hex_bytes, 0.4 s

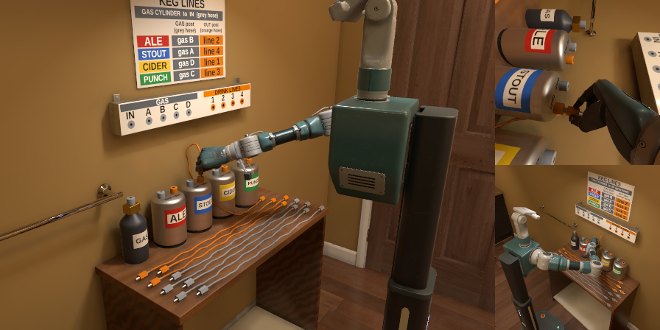R -174 497 1417, -53 57 63, -82 -16 -55, 5, tips 15 31 125, 16 58 125, 7 45 62, -10 44 56, -22 42 51. Base. Camera 727, 0 32 95, 100 -1 0

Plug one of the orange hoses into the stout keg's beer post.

81C81C7ED800800800FFF8068257E380D7D97D9800800800800800800800800800800800800
